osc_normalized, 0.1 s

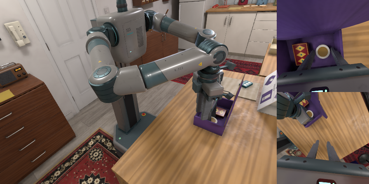R 662 -239 1033, 0 0 -100, 71 -70 0, 35. L 669 -48 820, 14 0 -99, 1 -100 0, 71. Base. Camera 780 -709 1488, -57 58 -58, 77 62 -13

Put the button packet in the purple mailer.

[0.000, 0.000, 0.000, 0.000, 0.000, 0.000, 0.45, 0.001, 0.001, 0.146, 0.000, 0.000, 0.000, -0.11, 0.000, 0.000, 0.000]
